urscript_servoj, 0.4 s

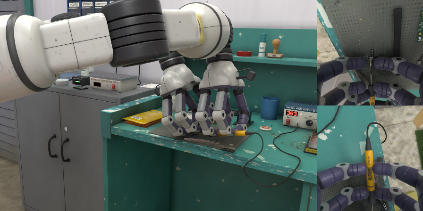R joints 108 30 -104 69 -88 103 15, 850 -428 30, -6 -31 -95, -93 -34 17, 9, tips 29 -18 210, 29 17 210, -29 19 209, -29 -15 210. L joints 107 -12 -104 54 -67 59 86, 803 -331 18, 17 -40 -90, 92 38 0, 15, tips 29 21 211, 29 -20 210, -29 -21 210, -29 20 210. Torso joints 367. Camera 240 -1140 354, 45 86 -24, 89 -46 2
servoj([1.8783, 0.5312, -1.8067, 1.2129, -1.5380, 1.7946, 0.2549]) # right
rq_move(244) # right
set_thumb([0.029, -0.018, 0.210]) # right
set_index([0.029, 0.017, 0.210]) # right
set_middle([-0.029, 0.019, 0.209]) # right
set_ring([-0.029, -0.015, 0.210]) # right
servoj([1.8642, -0.2180, -1.8113, 0.9386, -1.1657, 1.0356, 1.4940]) # left
rq_move(236) # left
set_thumb([0.029, 0.021, 0.211]) # left
set_index([0.029, -0.020, 0.210]) # left
set_middle([-0.029, -0.021, 0.210]) # left
set_ring([-0.029, 0.020, 0.210]) # left
set_torso([0.367])

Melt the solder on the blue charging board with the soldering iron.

servoj([1.8786, 0.5305, -1.8079, 1.2140, -1.5403, 1.7945, 0.2559]) # right
rq_move(255) # right
set_thumb([0.029, -0.008, 0.205]) # right
set_index([0.029, 0.001, 0.202]) # right
set_middle([-0.029, 0.004, 0.201]) # right
set_ring([-0.029, 0.000, 0.201]) # right
servoj([1.8612, -0.2157, -1.8114, 0.9415, -1.1664, 1.0304, 1.4940]) # left
rq_move(251) # left
set_thumb([0.029, 0.014, 0.211]) # left
set_index([0.029, -0.013, 0.211]) # left
set_middle([-0.029, -0.014, 0.211]) # left
set_ring([-0.029, 0.013, 0.211]) # left
